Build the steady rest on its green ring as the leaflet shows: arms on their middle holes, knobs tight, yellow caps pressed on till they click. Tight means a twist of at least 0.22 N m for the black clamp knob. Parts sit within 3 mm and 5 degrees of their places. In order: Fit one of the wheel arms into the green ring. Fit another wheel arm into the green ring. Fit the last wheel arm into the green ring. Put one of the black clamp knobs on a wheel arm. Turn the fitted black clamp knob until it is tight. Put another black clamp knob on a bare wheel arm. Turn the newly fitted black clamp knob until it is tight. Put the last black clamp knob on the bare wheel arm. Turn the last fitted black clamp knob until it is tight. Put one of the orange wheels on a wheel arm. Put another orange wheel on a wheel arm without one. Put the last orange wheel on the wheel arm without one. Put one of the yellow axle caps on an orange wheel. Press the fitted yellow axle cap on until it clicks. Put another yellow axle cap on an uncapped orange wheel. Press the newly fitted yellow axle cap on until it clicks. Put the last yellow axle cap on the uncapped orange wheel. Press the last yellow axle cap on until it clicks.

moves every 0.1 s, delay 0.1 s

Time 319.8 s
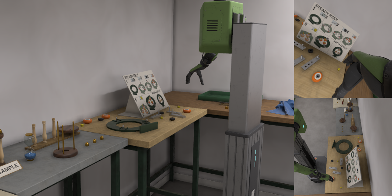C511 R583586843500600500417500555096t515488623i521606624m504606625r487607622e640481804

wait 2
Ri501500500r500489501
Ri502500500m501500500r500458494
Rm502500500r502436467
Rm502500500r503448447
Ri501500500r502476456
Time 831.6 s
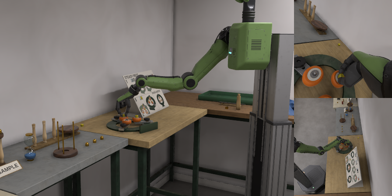C511 R465620750500600500401500511010t515532624i524556625m506557625r490544555e563571757

R499501500
hold
R500500500
hold
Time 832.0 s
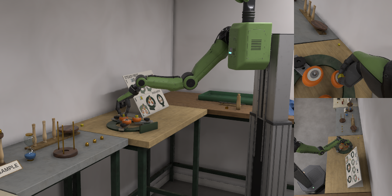C511 R465620750500600500401500511010t515532624i524555625m507557625r490544555e563571757

hold
hold
Rt501513496i499496499
Rt501506499i499498500m500497499
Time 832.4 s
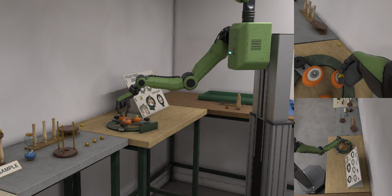C511 R465620750500600500401500511010t515532624i524556625m507557625r490544555e563571757

Rt500499500i500501500m500501500
Rt500498500i500502500m500502500
Rt500497500i500503500m500503500
Rt500497500i500504500m500504500
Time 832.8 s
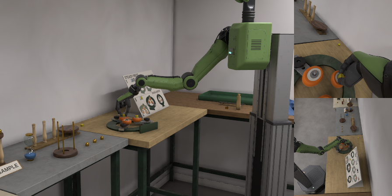C511 R465620750500600500401500511013t515530624i524557625m507558626r490544555e563571757

Rt500494500i500508500m500509500r500498503
Rt500497500i500508500r500497506
Rt500499500r500498507
Rr500498506
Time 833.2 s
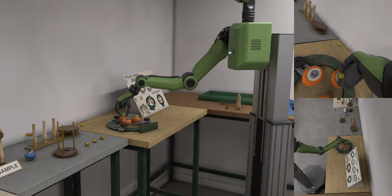C511 R465620750500600500401500511025t514525624i524564625m507566625r490542558e563571757

Rr500499505
hold
hold
R500496500
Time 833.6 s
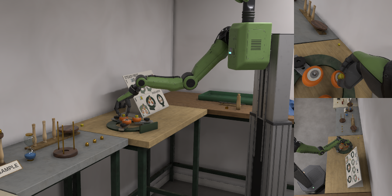C511 R465620750500600500401500511027t515526624i524567625m507568625r490540565e563571757

R501493500
R502491500
R503491500
R502494500
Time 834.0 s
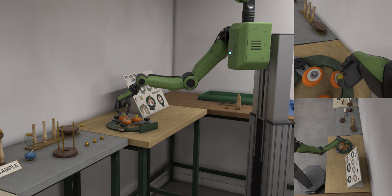C511 R466617750500600500401500511027t515526624i524567625m507568625r490540566e563571758

hold
hold
Rt500505500i500496500m500495500
R500500500500500500500i500495500
Rt500505500m500494500
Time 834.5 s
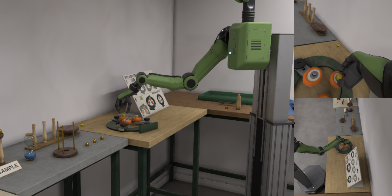C511 R466616750500600500401500511025t515526624i524566625m507567626r490540566e563572758

Rt500505500i500495500m500494500
Rt500504500i500495500m500494500
Rt500504500i500495500m500494500
Rt500505500i500495500m500494500
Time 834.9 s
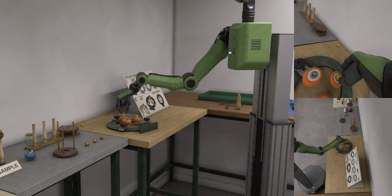C511 R466616750500600500401500511012t515533624i524560625m507559626r490540566e563572758

Rt500505500i500495500m500494500
Rt500505500i500495500m500495500
Rt500505500i500495500
Rt500505500
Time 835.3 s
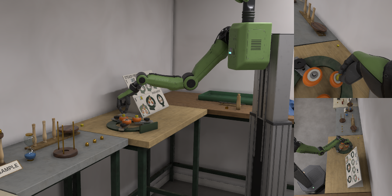C511 R466616750500600500401500511000t515538625i524554626m507552626r490540566e563572758

Rt501505499i499497499m499497499
Rt501509497i499495498m499495497r500501498
Rt501507497r500500497
Rt500504498i500498499m500498498r500500497
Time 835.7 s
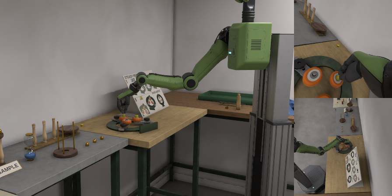C511 R466616750500600500401500511000t515542624i524551625m506550625r490540565e563572758

Rm500498499r500500497
R498501500
R496502500r500501498
R497503500
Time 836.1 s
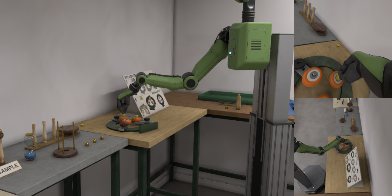C511 R466616750500600500401500511000t515542624i524550625m506550625r490540561e563571758

R499504500
R500506500
R500507500t501506498i499497499m500497498
R500509501t501511496i498495498m499495497
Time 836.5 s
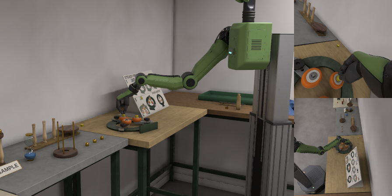C511 R465617750499600500401499511000t515542624i524550625m506550625r490541560e562571758

R500510501t502514495i498493498m499493497r500501498
Rm499494497r500501497
hold
R500510502r500501498
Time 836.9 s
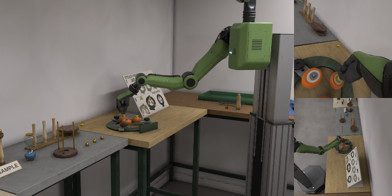C511 R465617750499600500401499511000t515542624i524549625m506549624r490542558e562571757

Rr500501498
hold
R500511503
R500513503
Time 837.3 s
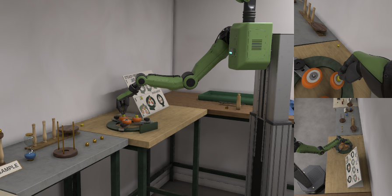C511 R465617750499600500401499511000t515543624i524549625m506549624r490543556e562571757

R500514503
hold
R500515504
hold
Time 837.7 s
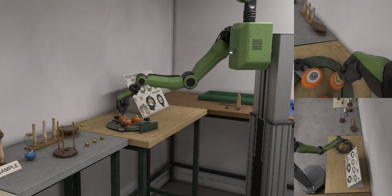C511 R465617750499600500401499511000t515542624i524549625m506549624r490543556e562570757

hold
R501503501t501510496i499497498m500497498r500500501
R504493497501499499500t501498499i501506500m501507500r500498504
R507494490501495503500t500484501i500517501m500513501r500498508
R511500485502493506500t500479501i500519501m500517501r500499507
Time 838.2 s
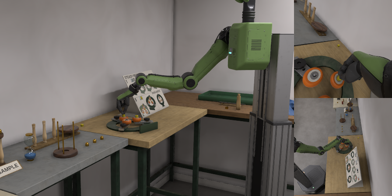C511 R465617750500600500401500511000t515543623i524551625m506551624r490543557e563572757

R510503489501495505500t499482501i500515500m500516501r500499506
Ri499508499
R499501499t500497500r500499502
hold
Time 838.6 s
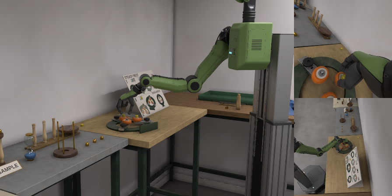C511 R469616746493600501400493504031t515523624i524569625m506569625r490540565e568576757

hold
hold
R501499499
hold
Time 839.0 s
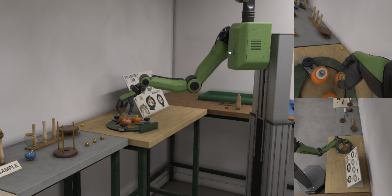C511 R468617745494600501400494504033t515522624i523571625m506571625r490540566e568576756

R500500500
hold
hold
B503500500
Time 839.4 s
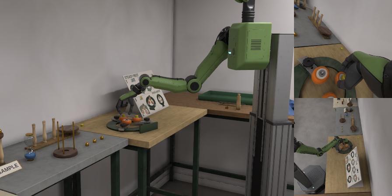C511 R468617745494600501400494504033t515522624i523571625m506571625r490540566e568576756

B512500500
B525500500
B537500500
B548500500
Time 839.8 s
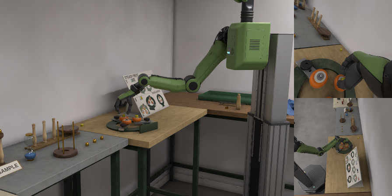C511 R464616745493600501400493504033t515522624i523571625m506571625r490540566e563576756

B556500501
R499501499 B561500501
B562500500
B561500500
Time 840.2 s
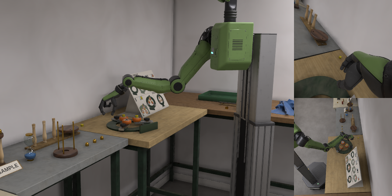C511 R441616740494600501400494504033t515522624i523571625m506571625r490540566e540576751

B558500500
B551500500
B542500500
B531500500
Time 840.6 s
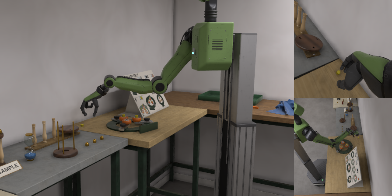C511 R416617735494600501400494504033t515522624i523571625m506571625r490540566e516576746

B518500500
hold
hold
hold
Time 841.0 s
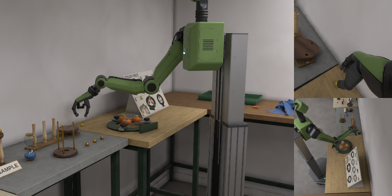C511 R407617733494600501400494504033t515522624i523571625m506571625r490540566e507576744

hold
hold
hold
hold
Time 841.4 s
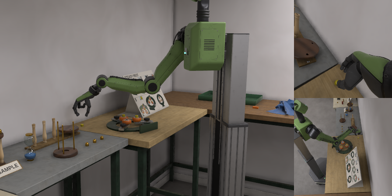C511 R407617733494600501400494504033t515522624i523571625m506571625r490540566e507576745

hold
R500500505499503497500
R498500511499506494500
R497500516499507495500
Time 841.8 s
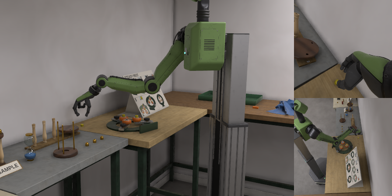C511 R408617734496600500400496505033t515522624i523571625m506571625r490540566e506575745

R498500518500506498500
R500500512
R500499504500501500500
hold
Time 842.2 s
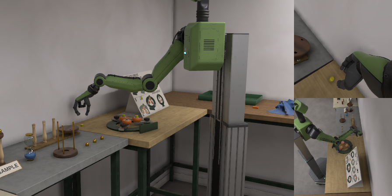C511 R407617740500600500401500513033t515522624i523571625m506571625r490540566e504573747

R500500500
R500502499
R500508496500498500500
R500517492500497500500
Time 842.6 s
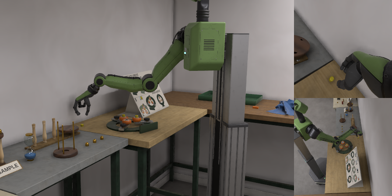C511 R407617740500600500401500514033t515522624i523571625m506571625r490540566e504573747

R500527491500497500500
R499532493500497500500
R499526497
R500516499500499501500
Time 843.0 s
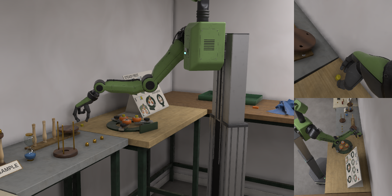C511 R407628737501600500400501509033t515522624i523571625m506571625r490540566e504573745

R501508500
hold
hold
hold
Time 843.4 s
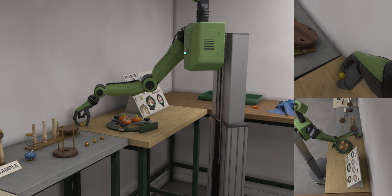C511 R407632737500600500400500508033t515522624i523571625m506571625r490540566e503573744

hold
hold
R499500500
hold
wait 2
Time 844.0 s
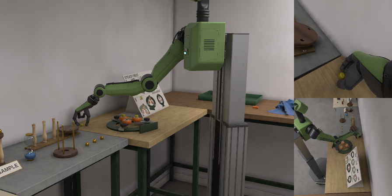C511 R406632737500600500400500508033t515522624i523571625m506571625r490540566e503572744

Rt500505500i500496500m500495500
R500499500
Rt500505500m500495500
Rt500504500i500496500m500495500
Rt500504500m500495500
